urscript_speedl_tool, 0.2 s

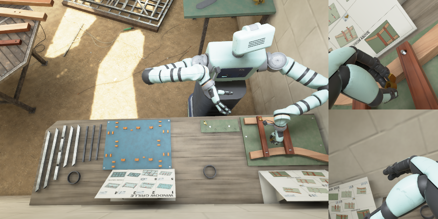R 270 800 334, 91 34 -22, -24 1 -97, 81, tips 13 -10 103, 18 89 104, 3 90 105. L 625 1174 230, -1 100 0, -28 0 96, 9, tips 13 -26 104, 20 -48 105, 6 -47 105. Base. Camera 2136, -5 93 36, 100 5 0

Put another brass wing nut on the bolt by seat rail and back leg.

speedl(in_tool([0.000, 0.000, 0.000, 0.00, 0.00, 0.00]), a=5) # right
rq_move(0) # right
set_thumb([0.000, 0.000, 0.000]) # right
set_index([0.000, 0.000, 0.000]) # right
set_middle([0.000, 0.000, 0.000]) # right
speedl(in_tool([-0.185, -0.186, 0.000, -0.02, 0.01, -1.64]), a=5) # left
rq_move(255) # left
set_thumb([0.000, 0.000, 0.000]) # left
set_index([0.000, 0.000, 0.000]) # left
set_middle([0.000, 0.000, 0.000]) # left
set_base([0.000, 0.000, 0.00])
